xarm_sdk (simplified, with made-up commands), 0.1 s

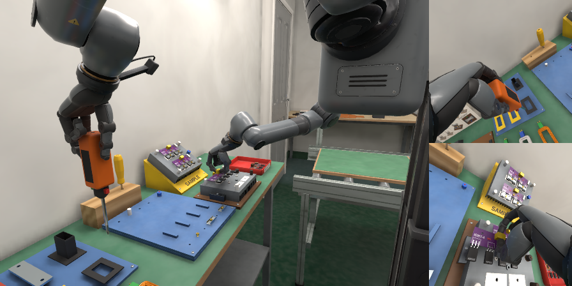R 497 -96 80, 0 0 -100, 97 -23 0, 1, tips 17 33 107, 25 57 109, 6 45 63, -13 42 57. L 484 389 289, -3 -2 -100, -100 -9 3, 35, tips 14 -21 123, 26 -71 125, 6 -73 124, -14 -43 57. Base. Camera 38 665 414, 51 -82 -24, -85 -52 -2
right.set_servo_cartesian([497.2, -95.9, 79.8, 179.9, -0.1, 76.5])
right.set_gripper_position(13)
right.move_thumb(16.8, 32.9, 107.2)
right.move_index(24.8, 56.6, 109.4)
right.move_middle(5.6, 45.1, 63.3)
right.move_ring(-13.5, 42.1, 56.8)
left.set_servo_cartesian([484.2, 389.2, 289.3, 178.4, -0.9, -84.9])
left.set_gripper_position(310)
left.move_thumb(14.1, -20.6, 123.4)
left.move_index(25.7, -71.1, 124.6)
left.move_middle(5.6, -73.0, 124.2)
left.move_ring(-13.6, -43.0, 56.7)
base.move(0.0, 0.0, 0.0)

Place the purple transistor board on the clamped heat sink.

right.set_servo_cartesian([478.1, -138.3, 77.6, 179.7, 0.4, 76.1])
right.set_gripper_position(2)
right.move_thumb(19.0, 42.6, 103.7)
right.move_index(23.8, 46.7, 103.8)
right.move_middle(5.6, 45.1, 63.2)
right.move_ring(-13.3, 41.3, 57.5)
left.set_servo_cartesian([484.0, 389.1, 290.7, 178.5, -0.8, -84.9])
left.set_gripper_position(177)
left.move_thumb(22.5, -71.5, 98.5)
left.move_index(23.7, -44.2, 115.4)
left.move_middle(5.6, -45.5, 111.5)
left.move_ring(-13.5, -43.0, 56.7)
